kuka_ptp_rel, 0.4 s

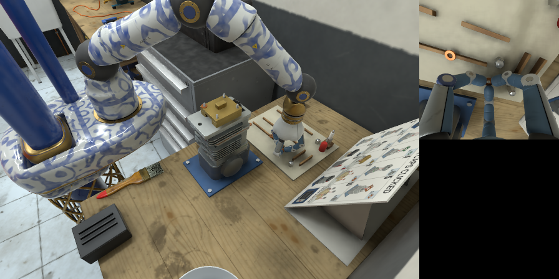R joints 50 56 8 79 -9 46 62, 449 -396 22, 0 0 -100, -22 -98 0, 11, tips 0 -14 132, 11 7 132, -12 7 132. Torso joints 578. Base. Camera -11 -678 622, 36 58 -73, 82 -57 -4

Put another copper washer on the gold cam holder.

PTP_REL {A1 0.08, A2 -7.64, A3 -0.15, A4 2.37, A5 1.60, A6 5.00, A7 0.47}
GRIP(0.0)
SET_index({index_x 1.2, index_y 0.4, index_z 0.1})
